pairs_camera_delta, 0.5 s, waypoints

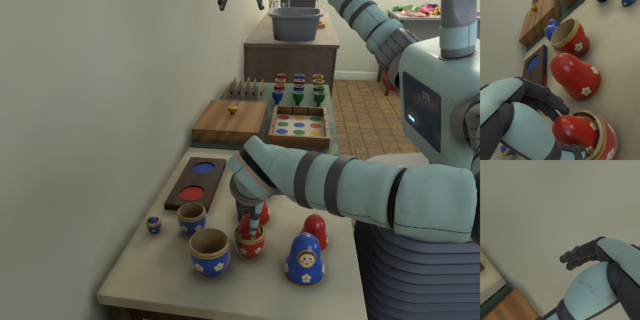R 4 -390 904, 1 87 49, -100 1 1, 81, tips 13 -10 103, 18 89 104, 3 90 105. L 16 116 673, 1 87 49, 25 47 -84, 38, tips 13 -14 105, 20 -64 105, 5 -65 106. Base. Camera 508, -1 -87 -49

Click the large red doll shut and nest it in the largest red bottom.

R: position x=+0 y=+0 z=+0 | L: position x=+2 y=-15 z=-9 grip=+14 thumb thumb_x=+0 thumb_y=+8 thumb_z=+0 index index_x=+0 index_y=-9 index_z=+0 middle middle_x=+0 middle_y=-8 middle_z=+0 | base forward=+0 left=+0 turn_left=+0.0
